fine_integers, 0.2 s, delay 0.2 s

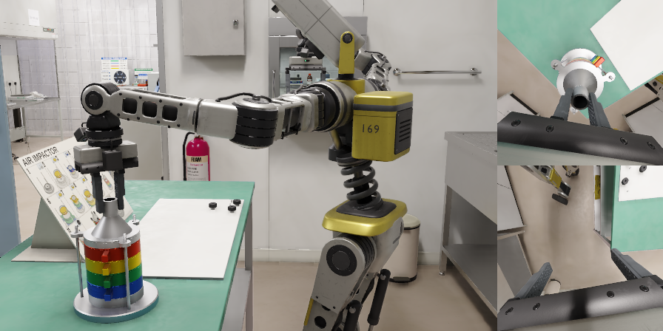R 330 -330 372, 0 0 -100, 79 61 0, 110. L 257 645 211, -1 0 -100, -38 -92 0, 29. Base. Camera -503 1298 496, 54 -82 -21, -84 -55 -1
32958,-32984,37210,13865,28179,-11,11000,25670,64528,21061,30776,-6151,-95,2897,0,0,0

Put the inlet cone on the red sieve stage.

32964,-32986,37206,13865,28179,-12,11000,25671,64524,21056,30780,-6142,-84,4537,21,1,-3
